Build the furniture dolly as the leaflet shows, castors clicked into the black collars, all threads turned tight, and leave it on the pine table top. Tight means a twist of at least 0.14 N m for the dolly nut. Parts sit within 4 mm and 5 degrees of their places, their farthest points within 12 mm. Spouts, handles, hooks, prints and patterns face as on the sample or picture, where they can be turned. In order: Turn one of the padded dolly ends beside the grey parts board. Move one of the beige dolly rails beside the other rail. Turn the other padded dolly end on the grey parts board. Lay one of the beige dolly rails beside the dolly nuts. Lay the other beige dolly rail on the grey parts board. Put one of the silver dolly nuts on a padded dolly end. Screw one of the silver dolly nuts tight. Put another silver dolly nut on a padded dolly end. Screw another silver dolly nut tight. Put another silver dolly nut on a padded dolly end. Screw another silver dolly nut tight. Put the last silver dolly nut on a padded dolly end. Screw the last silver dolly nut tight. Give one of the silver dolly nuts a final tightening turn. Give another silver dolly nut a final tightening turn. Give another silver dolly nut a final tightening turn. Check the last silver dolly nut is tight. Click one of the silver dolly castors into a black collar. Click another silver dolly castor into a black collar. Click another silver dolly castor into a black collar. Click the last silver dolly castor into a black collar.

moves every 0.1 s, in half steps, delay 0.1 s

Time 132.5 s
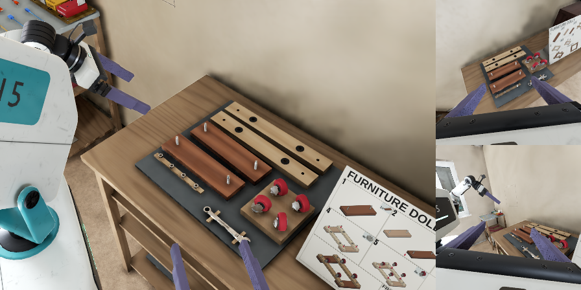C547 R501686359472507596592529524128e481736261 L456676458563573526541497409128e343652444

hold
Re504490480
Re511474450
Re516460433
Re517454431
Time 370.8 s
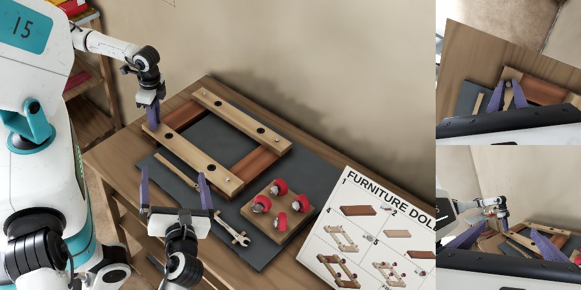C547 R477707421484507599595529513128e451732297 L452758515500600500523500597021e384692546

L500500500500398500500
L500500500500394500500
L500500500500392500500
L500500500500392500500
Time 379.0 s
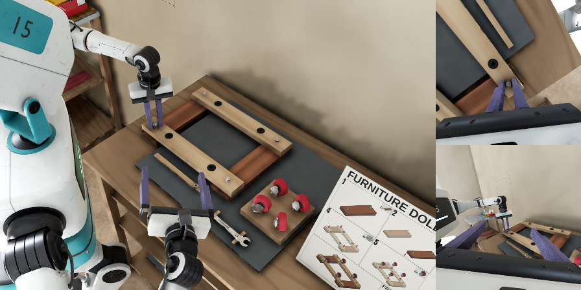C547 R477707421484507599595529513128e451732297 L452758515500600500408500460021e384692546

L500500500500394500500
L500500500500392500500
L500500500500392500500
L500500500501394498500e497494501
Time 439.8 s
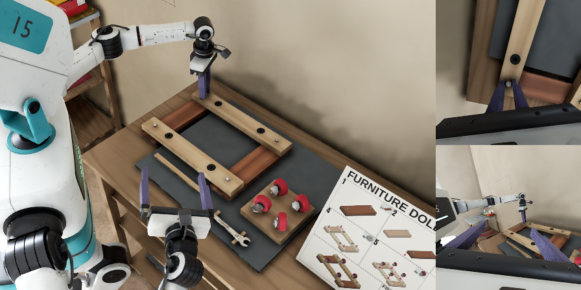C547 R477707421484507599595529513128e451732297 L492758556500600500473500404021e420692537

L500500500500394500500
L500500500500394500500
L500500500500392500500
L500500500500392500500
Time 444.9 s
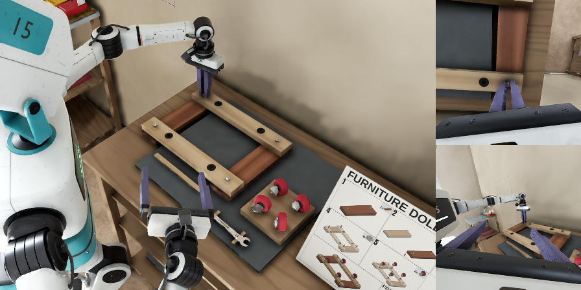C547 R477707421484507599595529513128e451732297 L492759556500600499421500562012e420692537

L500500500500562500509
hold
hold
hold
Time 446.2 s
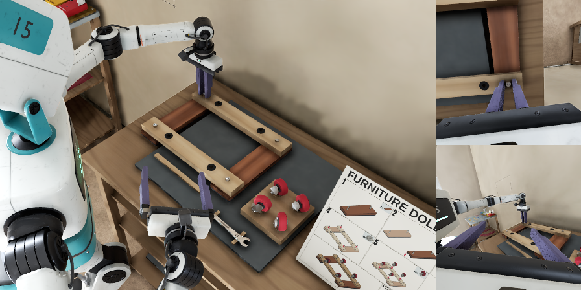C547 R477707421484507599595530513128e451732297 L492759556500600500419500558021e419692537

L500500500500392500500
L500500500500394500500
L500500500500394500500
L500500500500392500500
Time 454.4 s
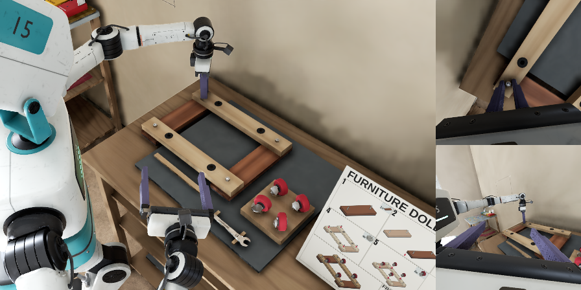C547 R477707421484507599595529513128e451732297 L492759556500600500503500400021e420692537

L500500500500394500500
L498500499500394500500
L498502499500392500500
L500502500500392500500
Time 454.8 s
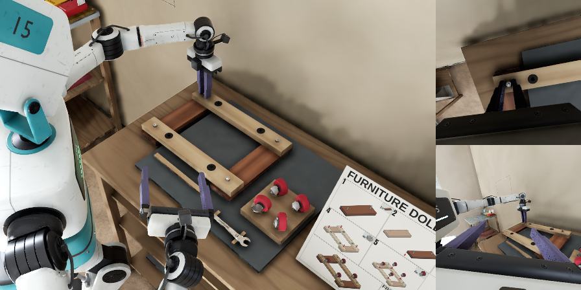C547 R477707421484507599595529513128e451732297 L492759556500600500574500433021e420693537

L500500500500394500500
L500500500500394500500
L500500500500392500500
L500500500500392500500
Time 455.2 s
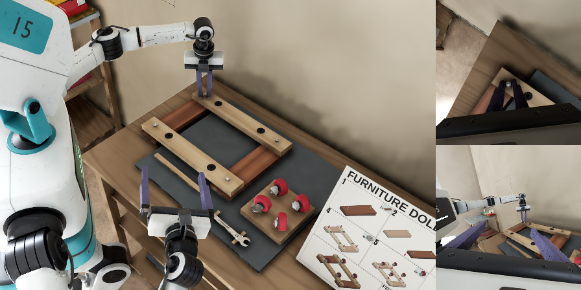C547 R477707421484507599595529513128e451732297 L492759556500600500600500507021e420693537

L500500500500394500500e502494501
L500500500500402500500
L500498500500438500500
hold
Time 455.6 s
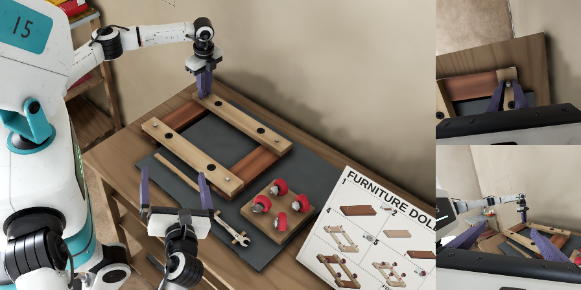C547 R477707421484507599595529513128e451732297 L492759556500600500566500575021e419693537

L500500500500496500500
L500500500500500500495
hold
hold
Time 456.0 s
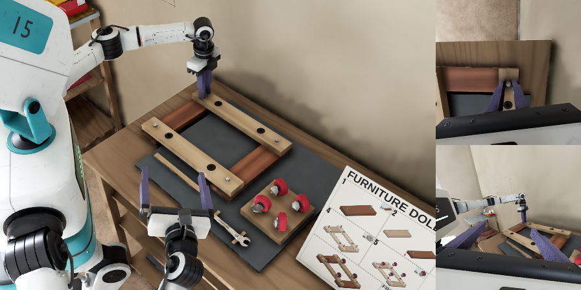C547 R477707421484507599595530513128e451732297 L492759556500600500558500582021e419693537

L500500500500500500495
hold
L500500500500500500496
hold
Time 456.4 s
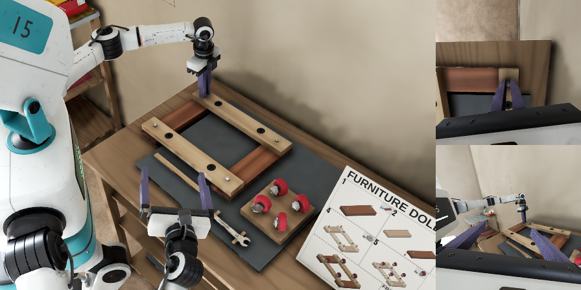C547 R477707421484507599595529513128e451732297 L492759556500600500558500582012e419693537

hold
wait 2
L500500500500544500500
L500500500500590500500
L500500500500606500500
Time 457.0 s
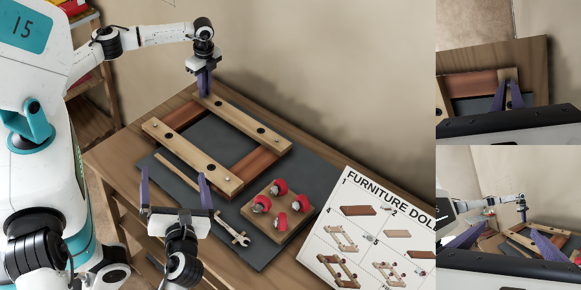C547 R477707421484507599595529513128e451732297 L492759556500600500575500566012e419693537

L500500500500606500500
L500500500499606502500
L500500500499606502500
L500500500500608500500
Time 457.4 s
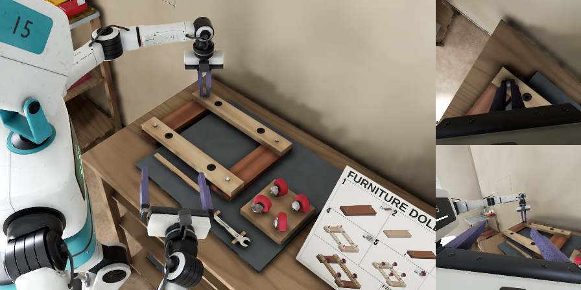C547 R477707421484507599595529513128e451732297 L492759556500600500600500493012e420693537

L500500500500608500500
L500500500500606500500
L500500500500606500500
L500500500500608500500
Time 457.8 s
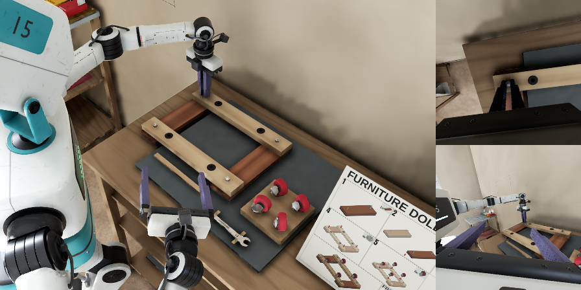C547 R477707421484507599595529513128e451732297 L492759556500600500564500423012e420693537

L500500500500608500500
L500500500500606500500
L500500500500606500500
L500500500502608501500
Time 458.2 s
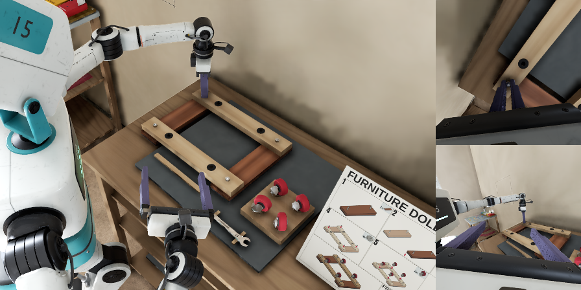C547 R477707421484507599595529513128e451732297 L492759556500600500488500401012e419693537

L500500500502608501500
L500500500499606502500
L499500502499606502500
L499500502500606500500
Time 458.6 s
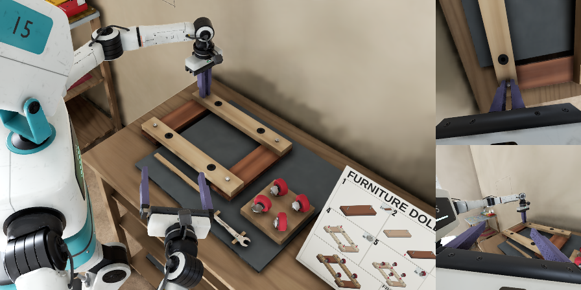C547 R477707421484507599595529513128e451732297 L492759556500600500420500440012e420693537

L499500502500606500500
L500500500500608500500
L500500500500608500500
L500500500500606500500e502490501
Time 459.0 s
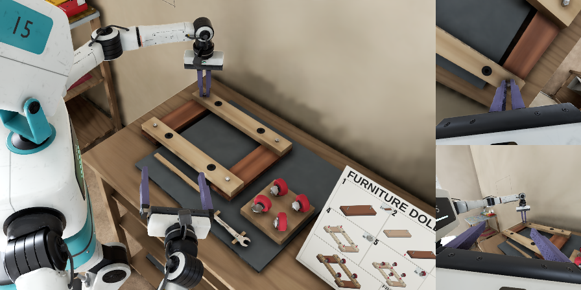C547 R477707421484507599595529513128e451732297 L492759556501600500401501516012e419693537

L499500502501606503500
L499500502501608503500
L500500500500600500510
L500500500500562500509
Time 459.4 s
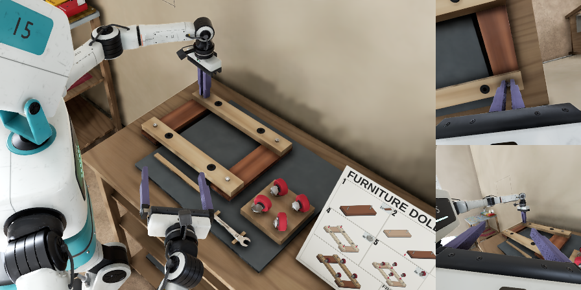C547 R477707421484507599595530513128e451732297 L492759556500600499443500582012e420692537

hold
hold
L500500500500492500500
L500500500500456500500
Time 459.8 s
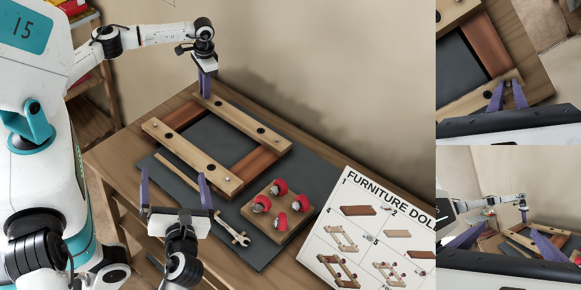C547 R477707421484507599595529513128e451732297 L492759556500600500458500591021e420692537

L500500500500416500500
L500500500500396500500
L500500500500394500500
L500500500500394500500
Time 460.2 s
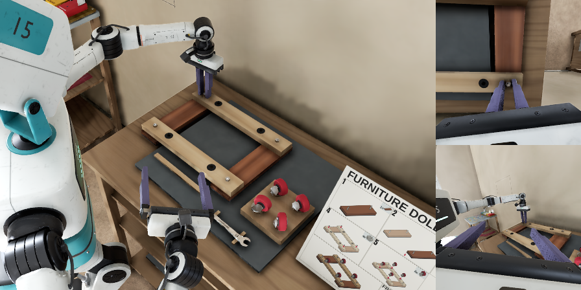C547 R477707421484507599595529513128e451732297 L492759556500600500413500549021e420692537

L500500500500394500500
L500500500500392500500
L500500500500392500500
L500500500500394500500
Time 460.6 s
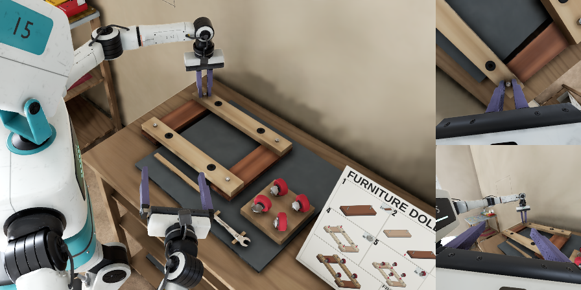C547 R477707421484507599595530513128e451732297 L492759556500600500404500471021e420692537

L500500500500394500500
L500500500500392500500
L500500500500392500500
L500500500500394500500
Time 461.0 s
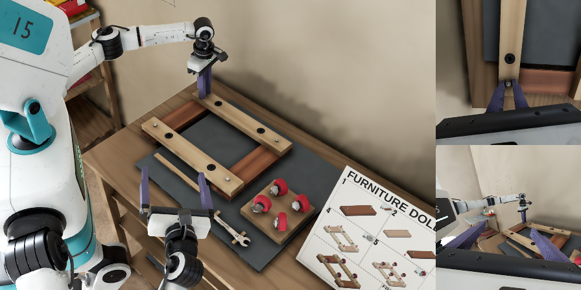C547 R477707421484507599595529513128e451732297 L492759556500600500455500411021e420693537

L500500500500394500500
L500502500500394500500
L500502500500394500500e502492501
L500500500500392500500
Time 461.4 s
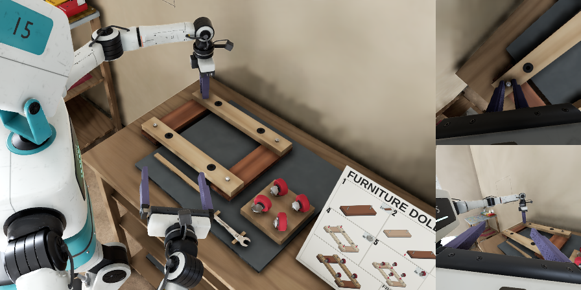C547 R477707421484507599595529513128e451732297 L492759556500600500532500405021e420693537

L502500501500392500500
L500500500500394500500
L500500500500394500500
L500500500500392500500
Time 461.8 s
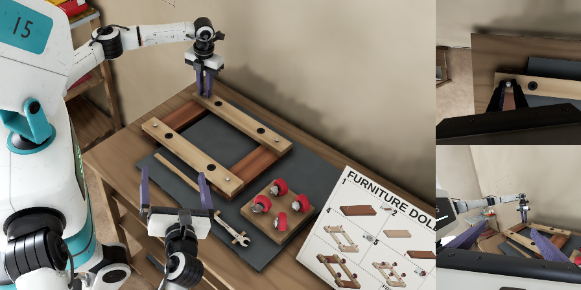C547 R477707421484507599595530513128e451732297 L492759556500600500591500458021e420692537

L500500500500392500500
L500500500502394501500
L500500500500394500500
L501500498500394500500
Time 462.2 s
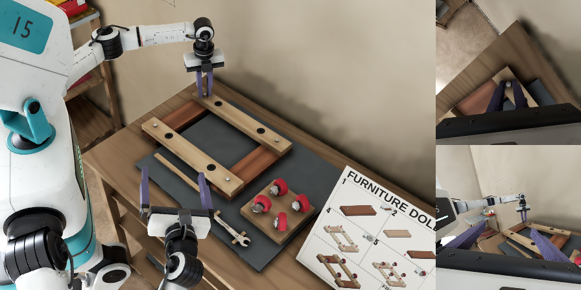C547 R477707421484507599595529513128e451732297 L492759556500600500593500536021e420693537

L500500500500400500500
L500500500500438500500
L500500500499478502500
hold
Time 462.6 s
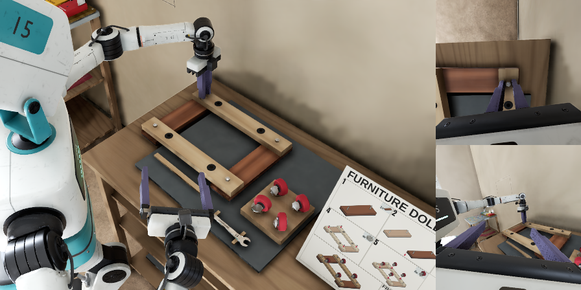C547 R477707421484507599595529513128e451732297 L492759556500600500558500581021e420693537

L500500500500500500495
hold
hold
L500500500500502500495
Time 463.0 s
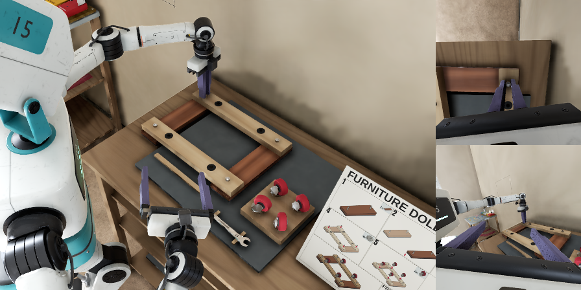C547 R477707421484507599595529513128e451732297 L492759556500600500558500582016e420693537

hold
L500500500500500500496
hold
hold
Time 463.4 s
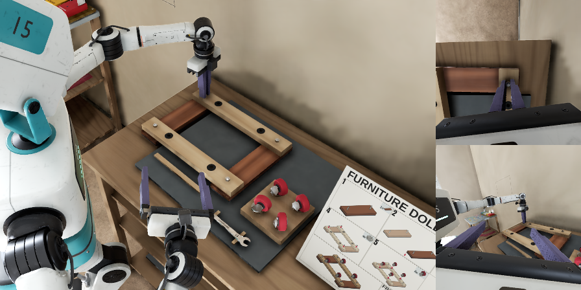C547 R477707421484507599595529513128e451732297 L492759556500600500558500582012e420693537

hold
hold
L500500500500544500500
L500500500500590500500
L500500500500606500500
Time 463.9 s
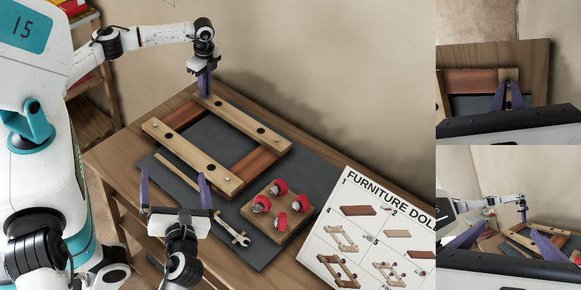C547 R477707421484507599595529513128e451732297 L492759556500600500568500573012e420693537

L500500500500606500500
L500500500500606500500
L500500500499606502500
L500500500499608502500
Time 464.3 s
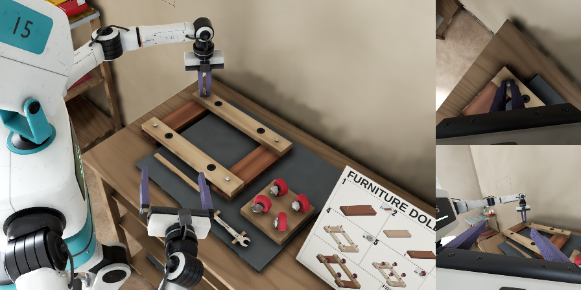C547 R477707421484507599595529513128e451732297 L492759556500600500600500502012e419693537

L500500500500608500500
L500500500500606500500
L500500500500606500500
L500500500500608500500
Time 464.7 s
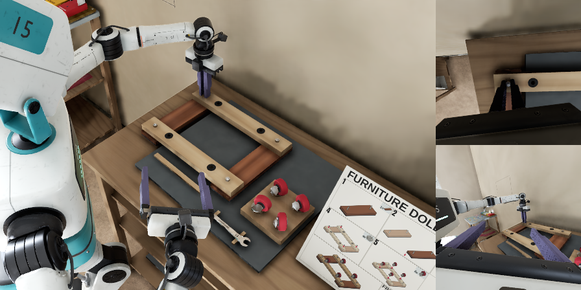C547 R477707421484507599595529513128e451732297 L492759556500600500571500430012e420693537

L500500500500610500500
L498500499500610500505
L498502499500610500500
L500502500500608500500
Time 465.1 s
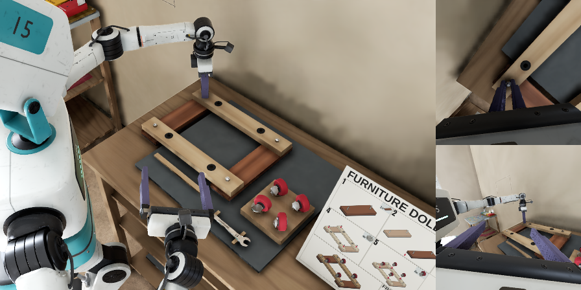C547 R477707421484507599595530513128e451732297 L492759556500600500499500400014e420693537

L500500500500608500500
L500500500500606500505
L500500500500608500500
L500500500500610500505
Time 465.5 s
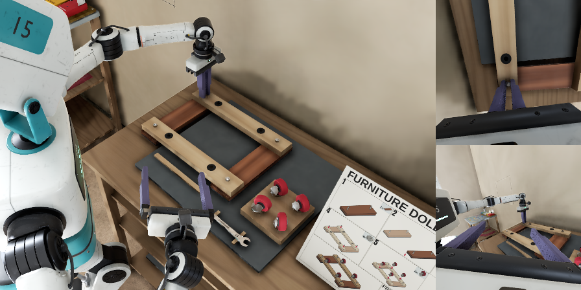C547 R477707421484507599595529513128e451732297 L492759556500600500428500431014e419693537

L500500500500610500500e502490501
L500502500500608500500
L500502500500606500505
L500500500500606500500
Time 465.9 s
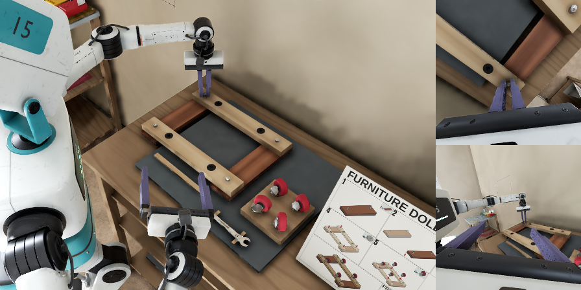C547 R477707421484507599595530513128e451732297 L492759556501600500400501506012e419692537

L500500500502606501500
L500500500502608501500
L498502499499602502510
L500502500499564502507
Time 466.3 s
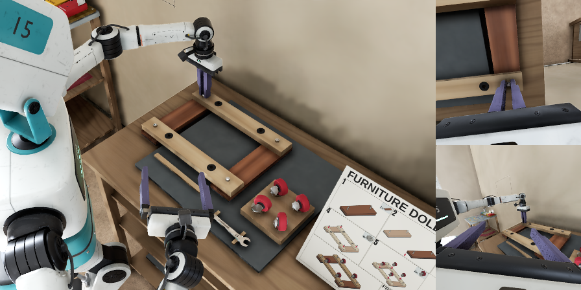C547 R477707421484507599595529513128e451732297 L492759556501600500434500575014e419692537

L500502500500524500500
hold
hold
hold
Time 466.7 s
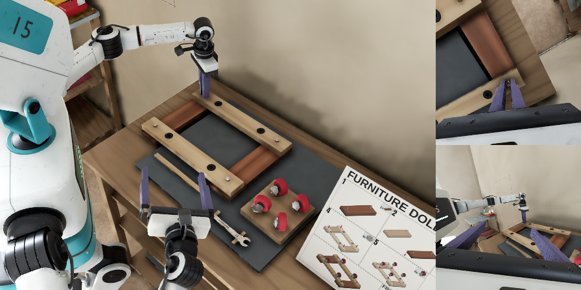C547 R477707421484507599595529513128e451732297 L492759556500600499458501591013e420692537

hold
L500500500
L500500500502494501500
L500500500502462501500
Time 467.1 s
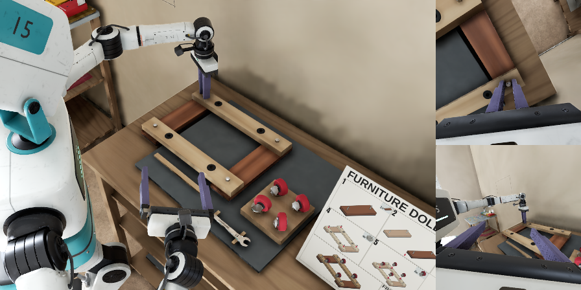C547 R477707421484507599595529513128e451732297 L492759556500600499458501591021e420692537

L500500500500428500500
L502500501500410500500
L499500502500408500500
L500500500500408500500
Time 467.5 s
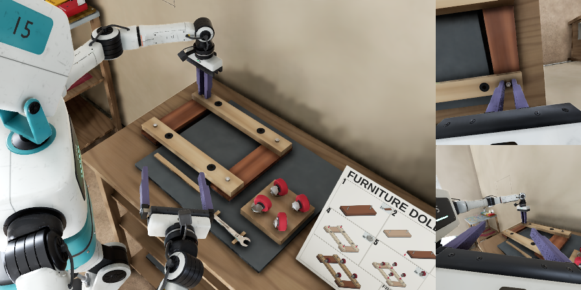C547 R477707421484507599595529513128e451732297 L492759556500600500422500563021e420692537

L500500500500408500500
L500500500500408500500
L500500500500406500500
L500500500500406500500
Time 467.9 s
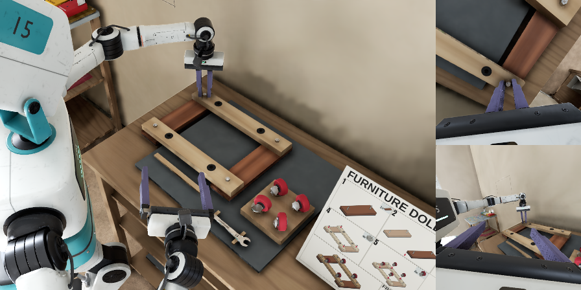C547 R477707421484507599595529513128e451732297 L492759556500600500400500499021e420693537

L500500500500408500500
L500500500500408500500
L500500500500414500500
L500502500500446500500
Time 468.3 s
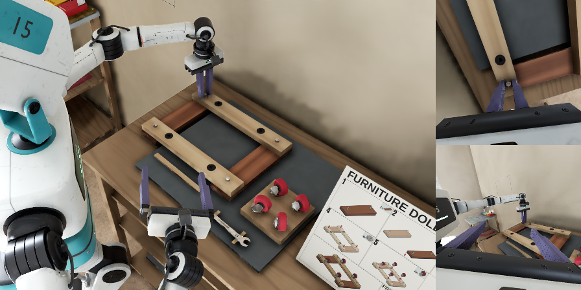C547 R477707421484507599595529513128e451732297 L492759556500600500425500434021e420693537

hold
hold
L500500500500500500495
hold
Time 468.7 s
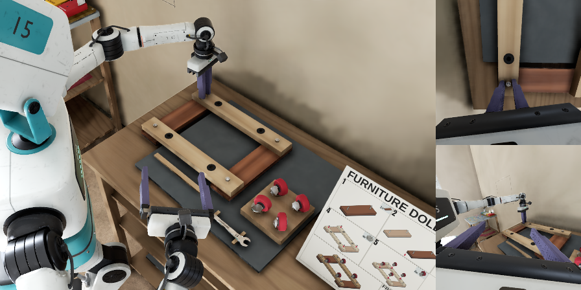C547 R477707421484507599595529513128e451732297 L492759556500600500442500418021e420693537

hold
hold
L500500500500500500495
hold
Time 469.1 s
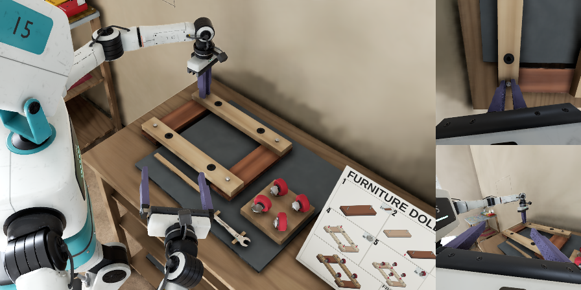C547 R477707421484507599595529513128e451732297 L492759556500600500443499418014e420693537

L500500500500500500496
hold
L500500500500500500496
L500500500500500500505
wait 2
L500500500500500500510
L500500500500500500509
hold
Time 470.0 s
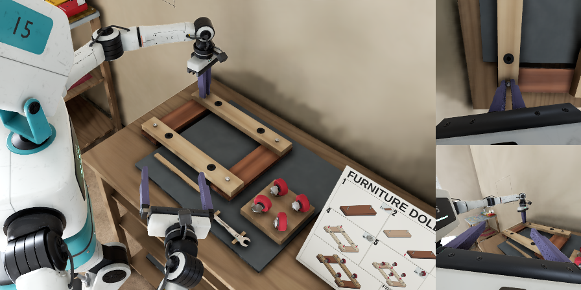C547 R477707421484507599595529513128e451732297 L492759556500600500442500418014e420693537

hold
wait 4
L500494500
L500486500
L496474494500496500500
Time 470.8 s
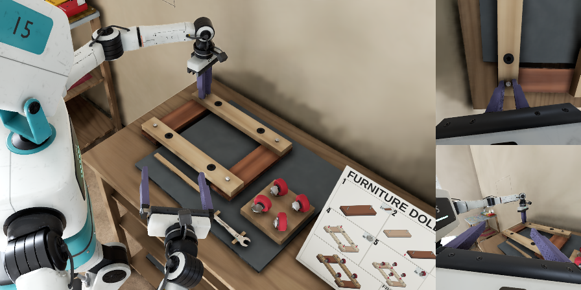C547 R477707421484507599595529513128e451732297 L492759556500600500443500418022e420693537

L490468489500492500500
Re500498500 L479468478501484498500e469482515
L468472469500476500500
L460480461500470500500
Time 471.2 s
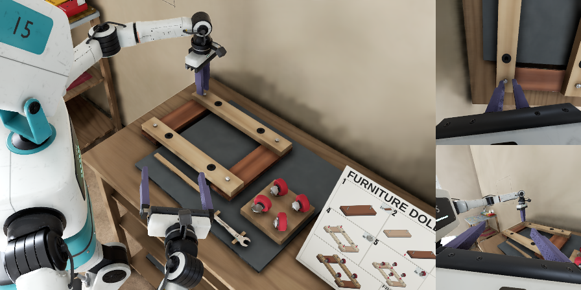C547 R477707421484507599595529513128e451732297 L490752553500600500448500415022e416690539

L456488455500466500500
L452492451497464501500
L452494451497464501500
L452496451499464502500
